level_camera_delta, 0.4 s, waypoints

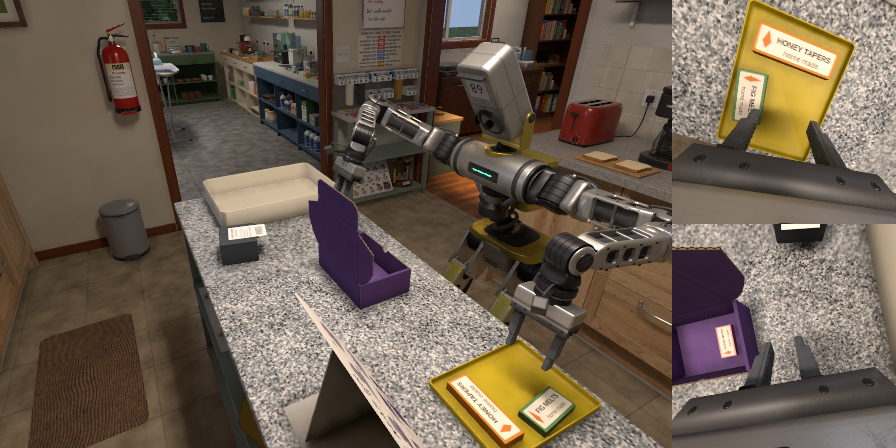R 0 529 1168, -37 91 -20, -47 0 88, 30. L 365 586 580, -18 98 -11, -55 0 83, 67. Base. Camera 1529, 0 47 88, 100 1 0

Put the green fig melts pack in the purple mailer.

R500500500 L529511457499499500500 B500500500
